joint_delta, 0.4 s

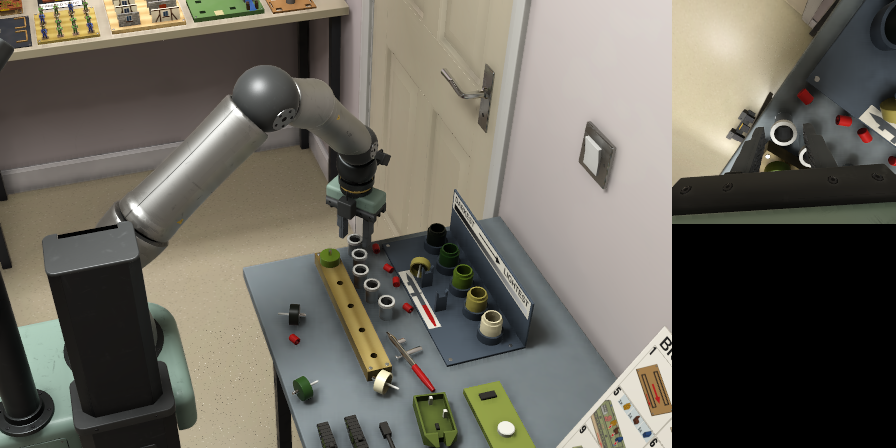R joints 87 44 27 99 -27 43 3, 249 -498 51, 0 0 -100, -76 -65 0, 44. Torso joints 514. Base. Camera -1084 -27 1241, 74 -24 -63, -30 -95 1

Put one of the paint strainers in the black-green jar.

R500500500500500500500484 B500500500
